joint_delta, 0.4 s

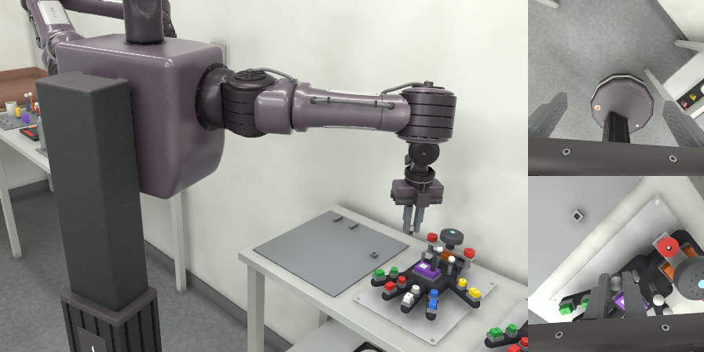R joints 95 76 -111 90 -73 1 70, 438 -464 131, 0 0 -100, 57 -82 0, 14. L joints 147 53 -140 117 -76 27 166, 424 286 315, 0 0 -100, 39 -92 0, 110. Torso joints 800. Base. Camera -679 -684 747, 79 45 -41, 50 -87 1

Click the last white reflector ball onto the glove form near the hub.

R472508491436535512434486 L500500500499500500500500 B500500500
